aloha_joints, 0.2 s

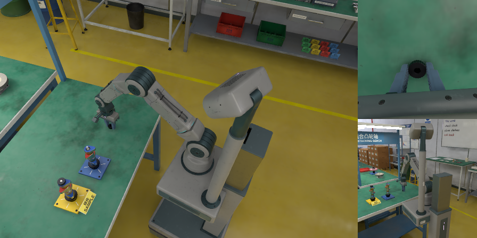R joints -5 44 -7 99 8 39 82, 591 5 16, -1 1 -100, 100 3 -1, 31. Torso joints 543. Base. Camera -97 639 1221, 25 -57 -79, -88 -46 6
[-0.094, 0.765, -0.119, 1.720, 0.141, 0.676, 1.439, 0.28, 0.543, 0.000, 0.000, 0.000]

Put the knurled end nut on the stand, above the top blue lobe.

[-0.096, 0.757, -0.121, 1.720, 0.140, 0.687, 1.441, 0.00, 0.543, 0.000, 0.000, 0.000]
